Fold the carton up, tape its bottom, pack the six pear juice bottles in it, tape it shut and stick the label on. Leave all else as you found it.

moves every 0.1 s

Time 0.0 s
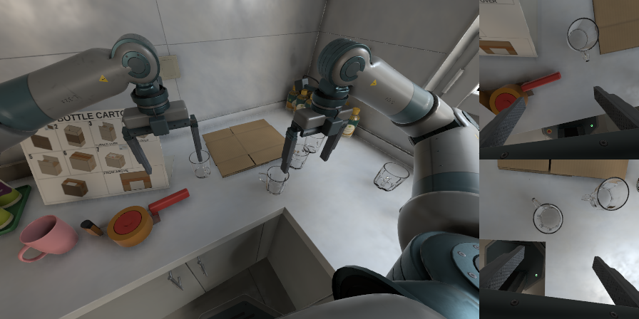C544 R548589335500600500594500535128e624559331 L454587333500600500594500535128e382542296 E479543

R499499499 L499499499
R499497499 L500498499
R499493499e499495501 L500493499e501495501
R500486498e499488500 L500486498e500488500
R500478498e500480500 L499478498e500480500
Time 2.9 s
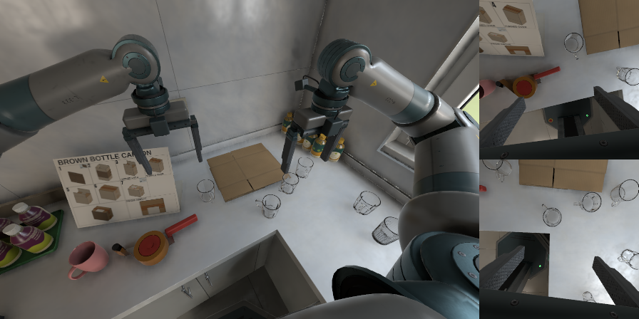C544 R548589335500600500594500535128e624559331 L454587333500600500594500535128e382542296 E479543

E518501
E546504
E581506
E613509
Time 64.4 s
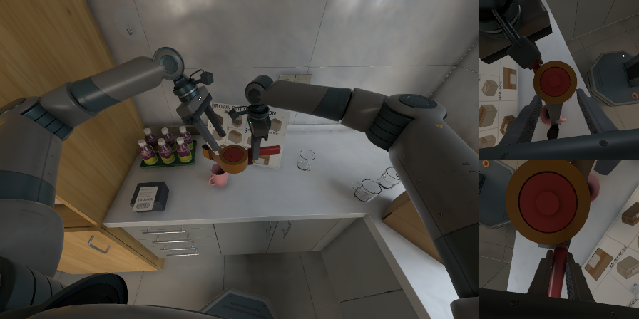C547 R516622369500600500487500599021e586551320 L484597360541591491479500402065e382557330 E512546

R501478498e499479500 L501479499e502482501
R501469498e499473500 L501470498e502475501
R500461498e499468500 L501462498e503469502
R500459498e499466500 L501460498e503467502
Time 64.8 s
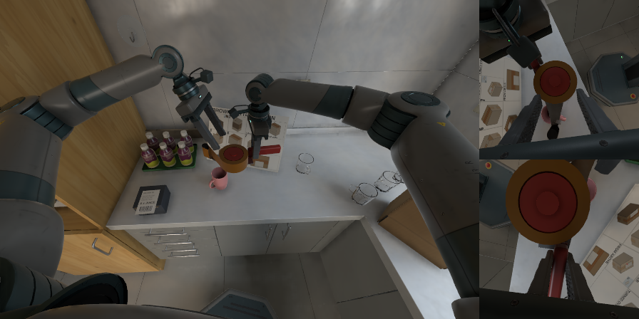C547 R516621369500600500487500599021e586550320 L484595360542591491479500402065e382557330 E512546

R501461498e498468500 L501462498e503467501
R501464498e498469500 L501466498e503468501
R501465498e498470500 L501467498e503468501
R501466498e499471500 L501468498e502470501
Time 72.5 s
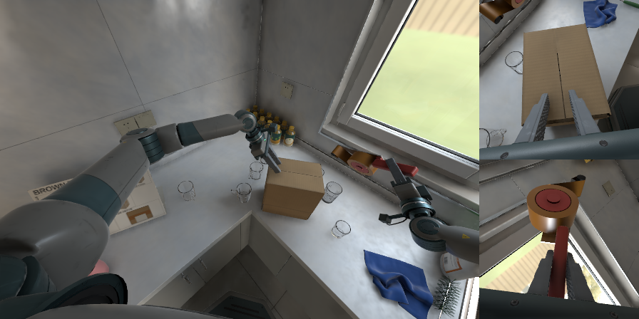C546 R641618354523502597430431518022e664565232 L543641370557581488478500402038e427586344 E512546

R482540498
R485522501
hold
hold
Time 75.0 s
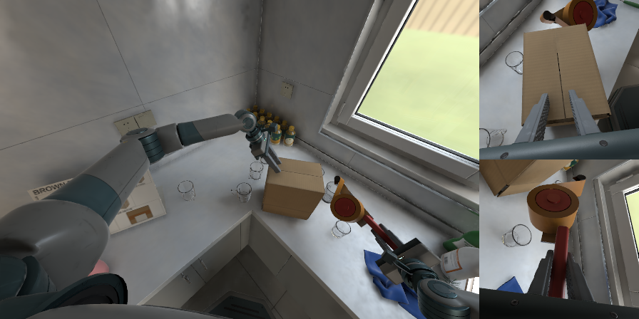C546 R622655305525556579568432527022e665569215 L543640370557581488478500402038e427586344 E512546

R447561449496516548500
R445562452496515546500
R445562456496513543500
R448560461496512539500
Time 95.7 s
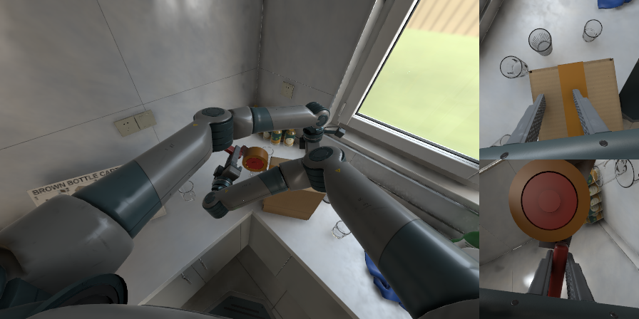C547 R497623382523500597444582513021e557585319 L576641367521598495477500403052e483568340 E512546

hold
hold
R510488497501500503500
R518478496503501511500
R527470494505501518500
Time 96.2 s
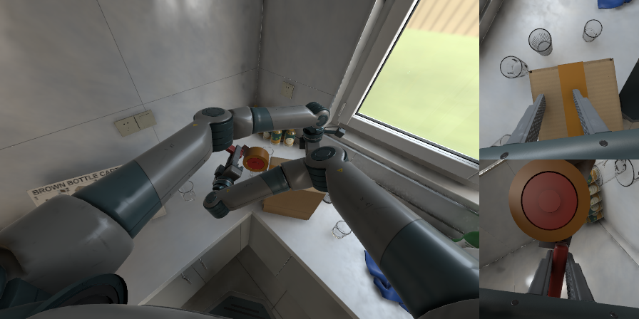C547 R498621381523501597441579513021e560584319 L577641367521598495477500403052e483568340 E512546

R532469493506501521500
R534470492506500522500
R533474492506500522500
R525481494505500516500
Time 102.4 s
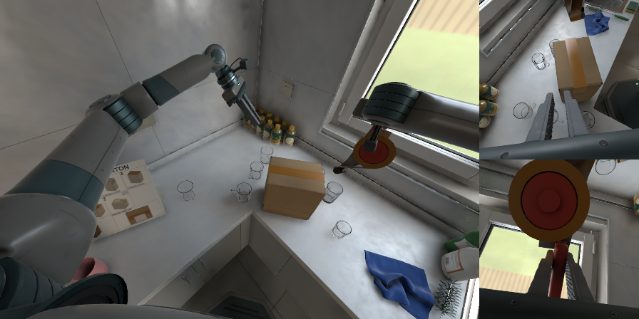C547 R618582363561559553433503574021e646550278 L519597391557581486477500403019e417562346 E512546

R553546474499540529500e512501482
R549551472500542529500e512509482
R546554471501543529500e511518482
R543560470503545528500e512525479
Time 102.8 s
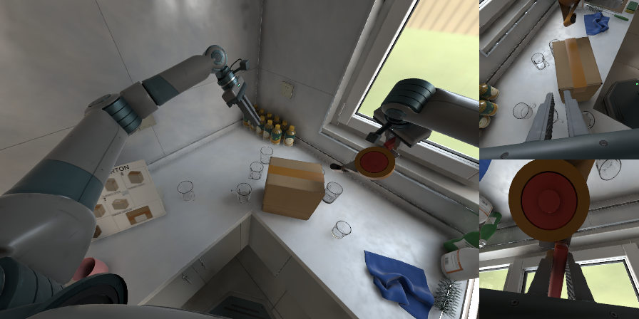C547 R634598356557578527472487595021e650552272 L519598391557581486477500403019e416562346 E512546

R541564471504546527500
R538570471505546525500
R535573473505545524500
R532577474505544522500
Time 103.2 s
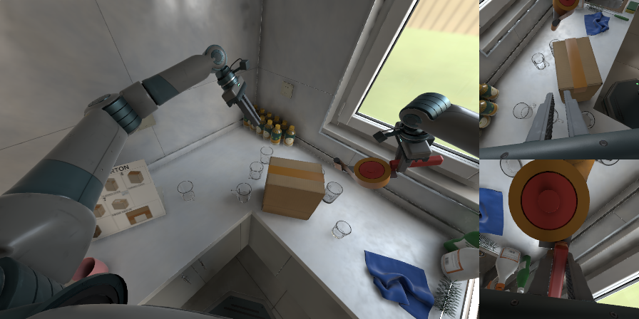C547 R647620348541591507525482595021e654561265 L518597391557581486477500403019e416561346 E512546

R529578476505542520500
R527580479506540518500
R525581482506538516500
R523582483506537515500
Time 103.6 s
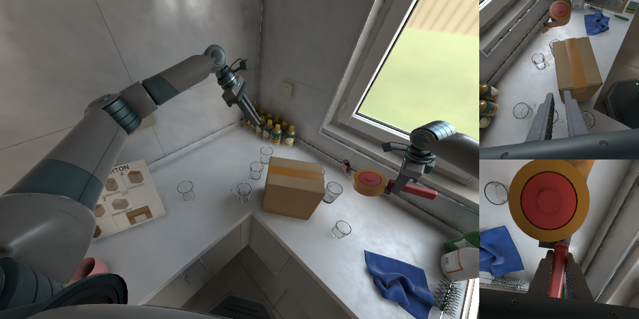C547 R656645341523597498567486573021e655572258 L518597391557581486477500403019e416561346 E512546

R522583485506535514500
R521583487506533513500
R519581489506531511500
R516575490505526509500
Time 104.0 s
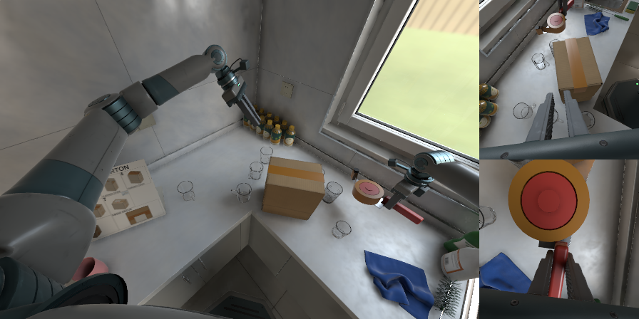C547 R663671337508600497590495543021e653583256 L518597391557581486477500403019e416561346 E512546

R512568492504520507500
R507556495503513504500
R503545497503507502500
R500536499
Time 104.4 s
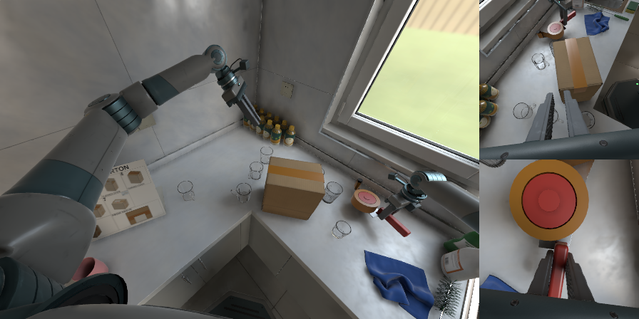C547 R667691335501600498597499525022e648593257 L518597391557581486477500403019e416561346 E512546

R499531500
R499524500
R498519497
R498512497
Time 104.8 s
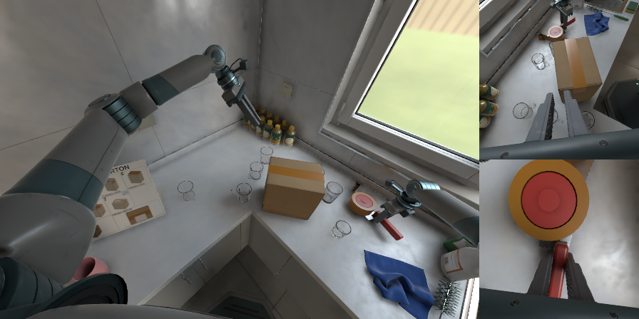C547 R667700336501600503597498525022e647598258 L519597391557581486477500403019e416561346 E512546

R498507498497500501536
R498502499e494500513
hold
hold
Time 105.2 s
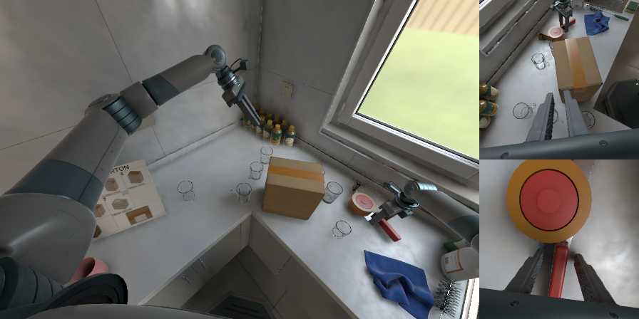C547 R667702335500600501597500525058e645598259 L519598391557581486477500403019e416561346 E512546

hold
hold
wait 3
R498498499
R497498499
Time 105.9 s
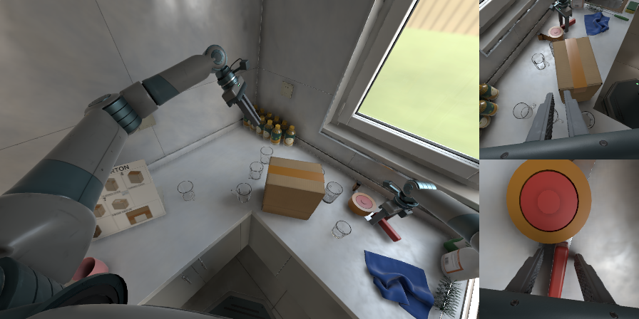C547 R667702335500600500597500525058e645598260 L519597391557581486477500403019e416561346 E512546

hold
R498498499
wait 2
R499487499 L499502497495494500503
R498473499 L500505494488487500510
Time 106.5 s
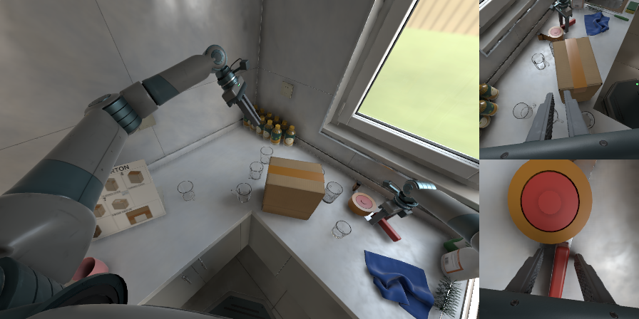C547 R666701335500600500597500525058e645597260 L519597391557581486478499403022e416561346 E512546

R496451500499502501500 L500512490477475500500
R491436500497506503506 L501518487466465501506
R476433503491517508500 L501526484458458501500
R460439505486529514500 L502532484454455502507
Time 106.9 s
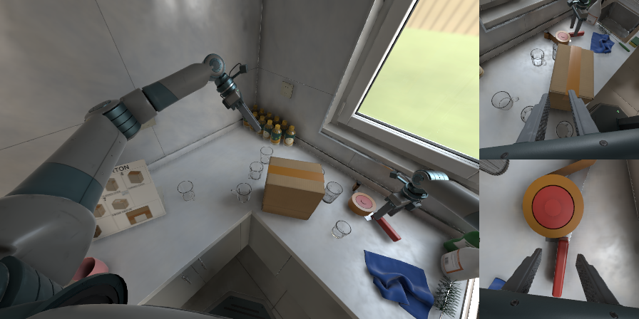C547 R664685336498600498598503519064e650590257 L519602388562576481509470405035e414566345 E512546

R447450508481538519500 L502538484452454503500e489526492
R439459510478543521500 L502542485450454504507
R436468510477545522500 L502546484449454506500
R434473511476546523504 L503548483448455506506
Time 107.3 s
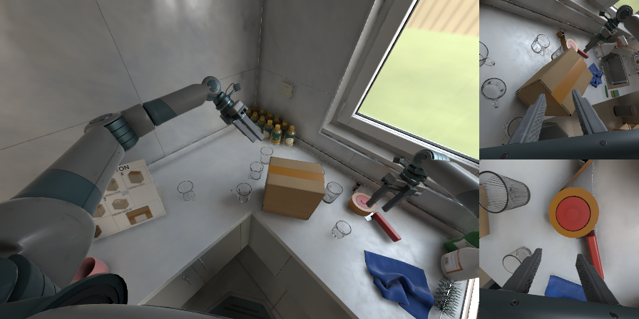C547 R648672339473595484594522475064e645589268 L520615383569568476549431447049e410575342 E512546

R435478512477547523500 L502551483448455507500
R435481514477547523503e477510526 L502553484448456507507e493531488
R435485515477546522500 L502556484447457508500e495531488
R436488516477546522500 L502558485446458508507e498530489
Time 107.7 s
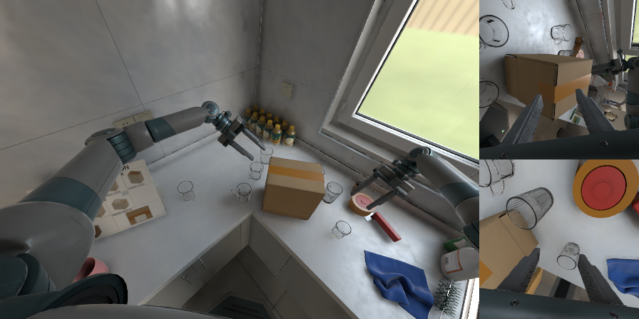C547 R629666343443581484563529428071e639592275 L522631378576560475564425516062e407584338 E512546

R438493518477546523500 L502563486446459509500
R439498518477547523505 L502566486446459509506
R442503519478546523500 L502569486446460509500
R446507518479544521500 L501569486449463508500
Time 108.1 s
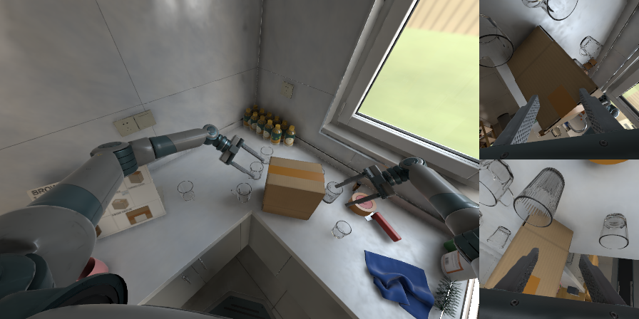C547 R610665349422563500514517403076e638600270 L522651374581553476549459577076e406594334 E512546

R456509515483536518500 L501559489458469507500e511529489
R468508511488527513500 L500546492469478505500e511521492
R481505507493517508500 L500527495481486503500e508512496
L499515497491493502505
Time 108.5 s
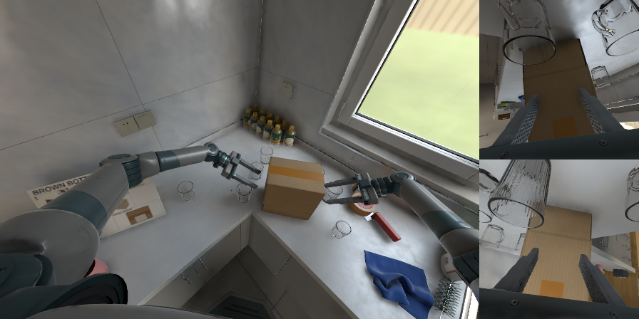C547 R599668354416551518480501402076e638609262 L523667372584550479526497597076e409602331 E512546

hold
L499500499499499500497
L499499499500500500500
hold
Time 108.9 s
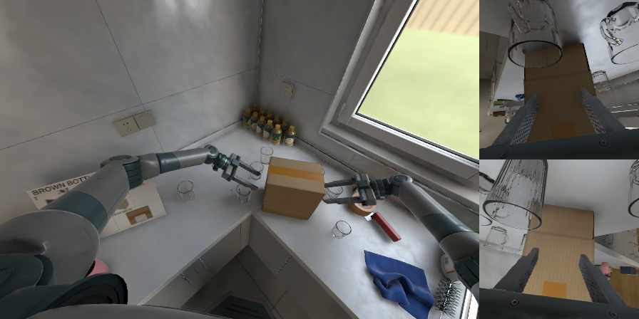C547 R598669354416550520477500403076e638609260 L523669372584550480523500597077e409602331 E512546

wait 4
L499498500
hold
hold
hold
R492503500 L505503497
R486507501 L511507495
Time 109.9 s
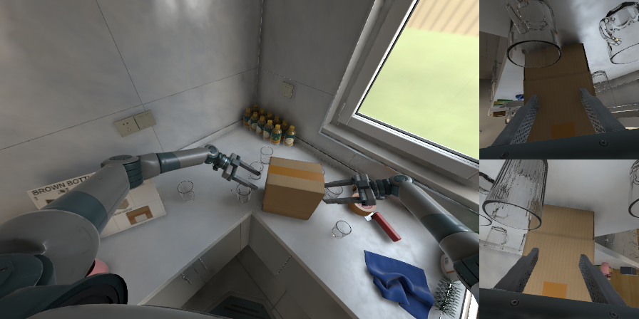C547 R597669354416550520477500403076e638610260 L523669372584550480523500597077e409602331 E512546

R477511503500499500500 L519510492
R474511504 L523510492
R476507504 L520507493
R482502502501500500500 L515502494501499500500
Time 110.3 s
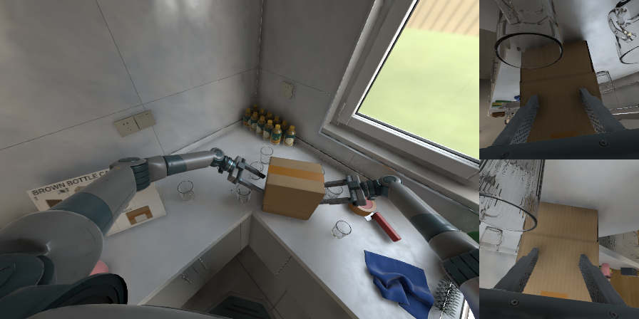C547 R590672356416550519478500403076e635612262 L530672370584550480523500597077e414605331 E512546

R489492499505500499500 L508492495504499499500
R493482495510500498500e513497483 L503482493510500498500
R492470490519500497500 L502470487518500494500
R490461485527499497500 L500461483526501491500
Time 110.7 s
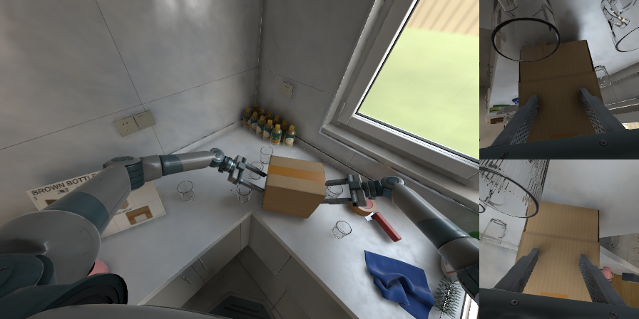C547 R589668354417550525477511403076e638611256 L530667368586550486523488597078e410603330 E512546

R490456485533499497500 L501456484531502488500
R491455489537499498500 L501455489534503486500e470507481
R492458495539498499500 L503458495535505484500e480519477
R492463499539496500500 L504462499535507482500e489531472
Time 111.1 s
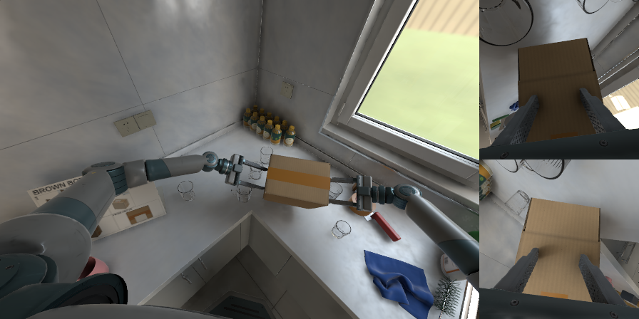C547 R588655352418540542479547414076e644612241 L530655367592540499521453585078e398604326 E512546

R493467502539494500500 L505466502534509481500e500543469
R493469504539493501500 L505469504534510480500e511548469
R493472505540491501500 L506473505534512480500
R493475505540489500500 L506476505535514480500
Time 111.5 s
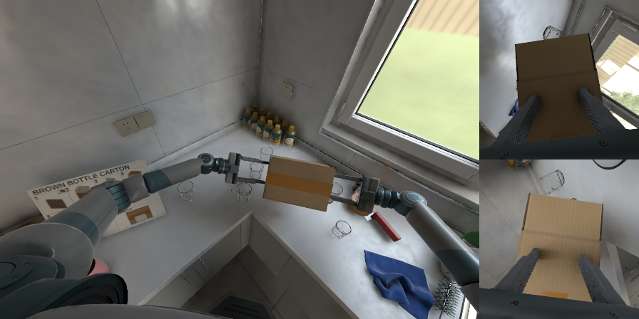C547 R588646353415521549484577439076e640619235 L530646368598521500517422561077e398616316 E512546

R494479506540487499500 L506479506535516481500
R494483506539485498500 L506482506535518482500
R494486506539484496500 L506486505535520483500
R493489505538482495500 L505489504535521484500
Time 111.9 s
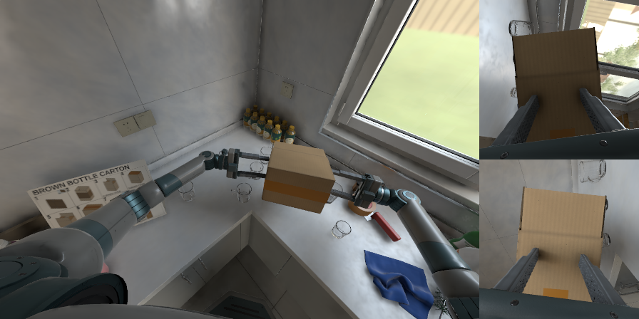C547 R588642355409504541493596474076e632626243 L531641371599504486508404526077e410626313 E512546

R493492503538482492500 L504492502536522486500
R494495501537481490500 L503495501536522488500
R494498499536482488500 L502498500537522490500
R495502498535482486500 L501502499537521492500
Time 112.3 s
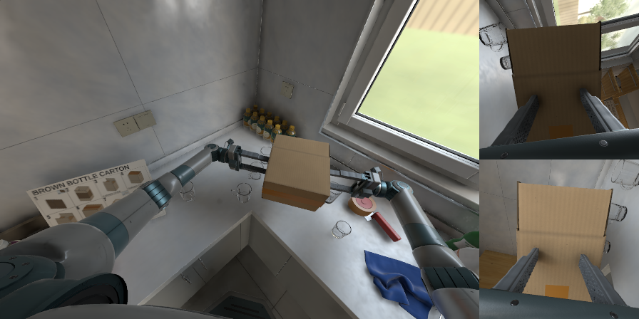C547 R587641355403501524504599512076e626625257 L531641372594501465496401488077e427623321 E512546

R495506497535482484500 L501505499538521494500
R495509497534483482500e495477539 L501508499539520495500
R495512497534484481500e498479530 L501512499539519497500
R495515498533486479500 L501515499539517498500
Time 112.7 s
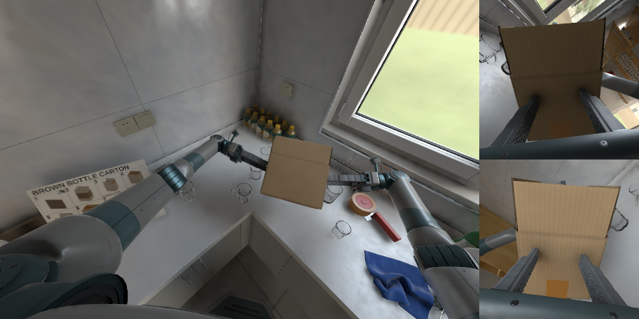C547 R587644354401513510516587548076e624619268 L531644373585512449484414452077e440613330 E512546

R495519498533488479500 L501519498540515499500
R494522498533490478500 L501522498540513498500e509483511
R494526498533492478500 L501525498540511498500
R494529499533494478500 L502529498540509498500
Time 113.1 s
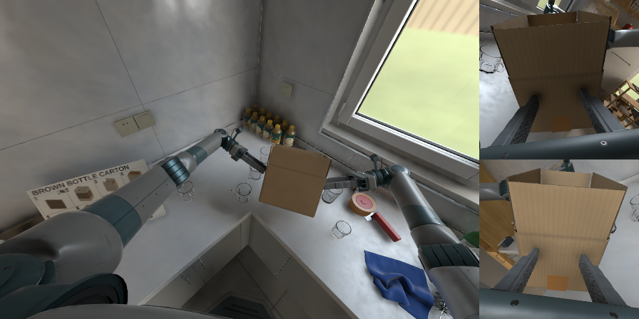C547 R587652354406532507526560575076e626617268 L530651373579532447474440424077e443607333 E512546

R495532499534495479500 L502532497539506497500
R495535500534497480500 L503535497539504495500
R495538500534498482500 L503539497537502493500
R495540500532499484500 L503540497535501492500
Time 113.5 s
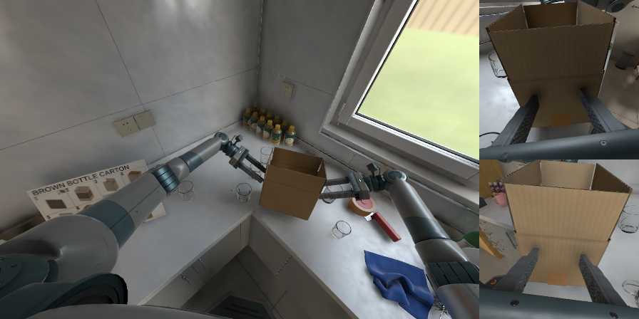C547 R587663354414547518532524591076e628621259 L530663374579547460468476408077e434613330 E512546

R495536500527499488500 L503536497529500493500
R495530500520499492500 L504530497521500494500
R495519501513500496500 L504519497513500496500
R496511500507500498500 L502510498
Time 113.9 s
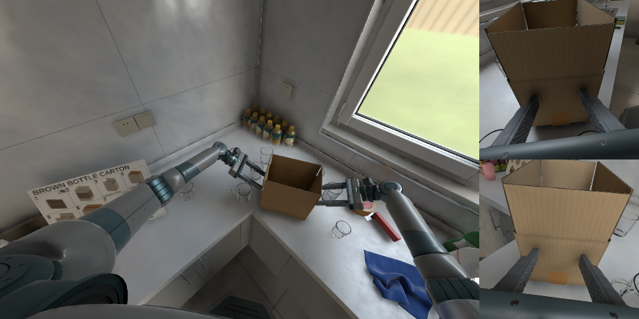C547 R587672354418550528533502594076e627627252 L530672374581550471467498406077e429620324 E512546

R503504498 L495503500
R512503494 L487502502
R519503492 L479502505e492496502
R524500491 L475500508
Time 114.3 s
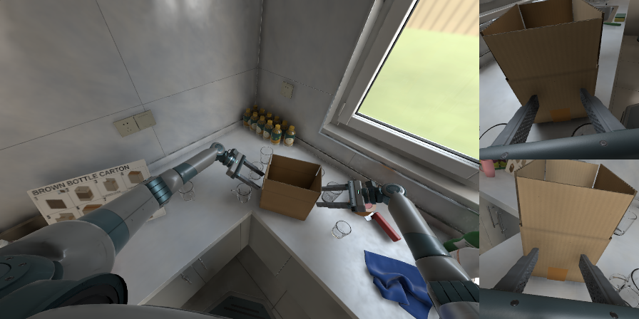C547 R591673352418550529533500594076e627627251 L526673375582550471467500406077e428620323 E512546

R517499492 L481499505
L488499503
hold
hold
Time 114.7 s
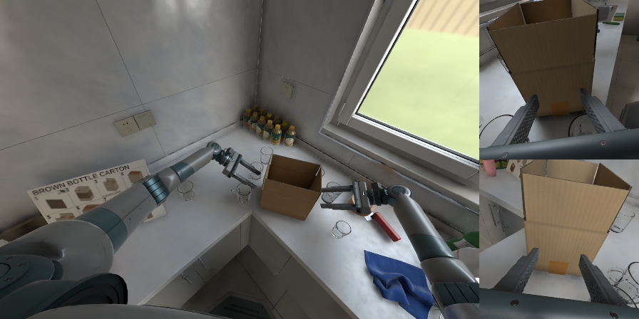C547 R594673351418550529533500594076e628626250 L523673376582550471467500406077e426619324 E512546

R500499499 L499499499
hold
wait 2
R504489498 L495491500
R507477497499500500500e511490500 L491481502499499501503
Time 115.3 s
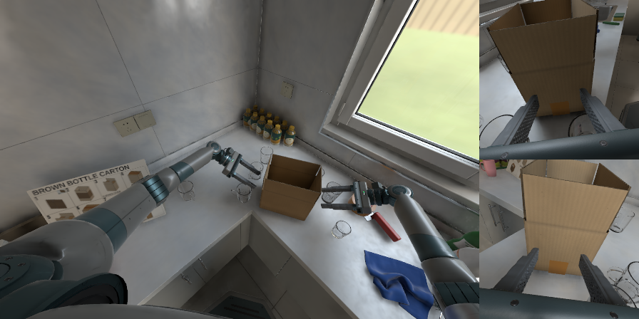C547 R595672351418550529533500594076e628626250 L522672376582550471467500406079e425619324 E512546

R508455500496501500500e518481502 L489471508493496507500
R504437505491502499503 L490465513487492514493
R498423511487503499500 L494465518480488522500
R493418516483504498494 L498467521475483528495
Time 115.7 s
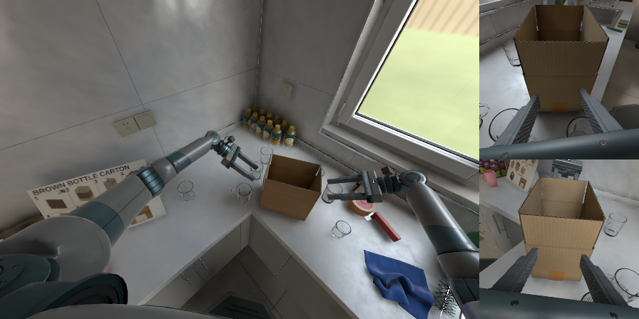C547 R596654353419553526535508593079e635619251 L520663381576558470476482404071e422613328 E512546

R490416519481506497500 L500470523474479532500
R488416521479507496500 L501471524475475533500
R486416523478509494500 L500472524478472534500
R485417526476511492496 L500472524481470534496
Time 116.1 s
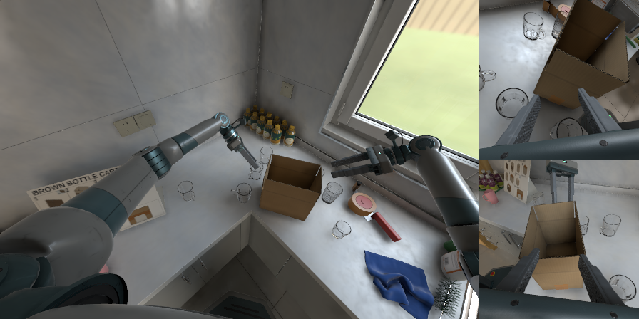C547 R593629360424562519543527586069e638607261 L521654388560574471512455411067e429599337 E512546

R482419532474514490500 L500472524484467533500e531452524
R480423538472518487497 L500472525488465532500
R479431544471523482500 L500473525491463531500
R477440549471529478500 L499472525494462529496
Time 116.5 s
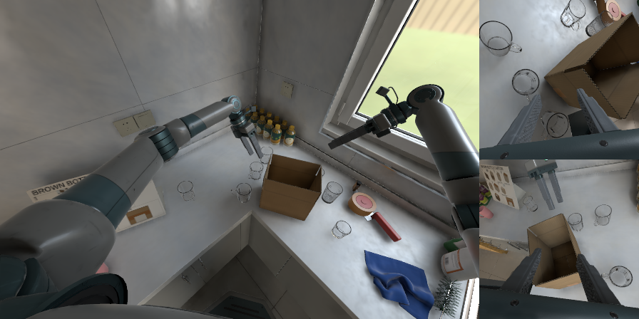C547 R588606372436576512563542566066e635589282 L521646396542588478557456431063e437585344 E512546

R477454552475534475500 L499472525496460527500
R478467553480538474495 L499472525499458526500
R480486552486540473500 L500472524502457524500
R481504552492542473500 L500472524505457522496
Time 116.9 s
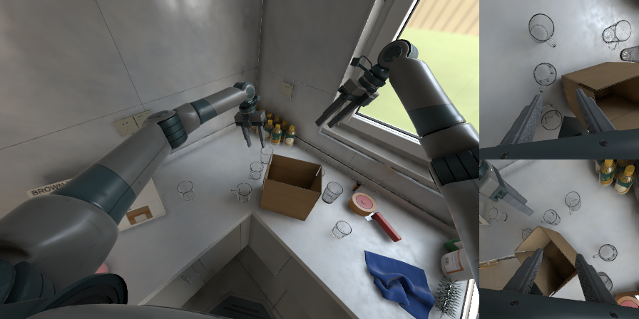C547 R582597388464593512591532526061e622570301 L522638404523597491590476464059e446574346 E512546

R483527550498542474500 L500472524508456520500e536467503
R484546549503542476496 L500473524510456517500
R486561544508538479500e458518520 L500473524512456515500
R487567538510533482500e462526513 L500474522513459512500
